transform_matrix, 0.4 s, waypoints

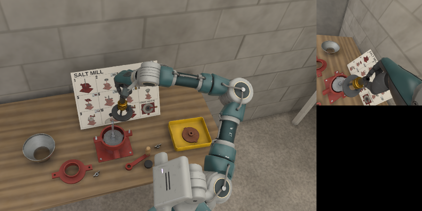R 560 -150 1158, 3 0 -100, 98 21 3, 3, tips 15 34 124, 16 58 126, 6 45 63, -10 42 56, -22 41 51. Base. Camera -87 302 2153, 42 -43 -80, -61 -78 10
matrix: -0.210 0.977 0.033 0.560 0.978 0.210 0.004 -0.150 -0.003 0.033 -0.999 1.158; gripper: 0.003; thumb: 0.015 0.034 0.124; index: 0.016 0.058 0.126; middle: 0.006 0.045 0.063; ring: -0.010 0.042 0.056; little: -0.022 0.041 0.051
base: 0.000 0.000 0.000

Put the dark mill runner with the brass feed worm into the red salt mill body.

matrix: -0.161 0.986 0.036 0.568 0.987 0.161 0.007 -0.111 0.001 0.037 -0.999 1.130; gripper: 0.000; thumb: 0.020 0.068 0.107; index: 0.024 0.020 0.104; little: -0.021 0.040 0.052
base: 0.000 0.000 -0.001
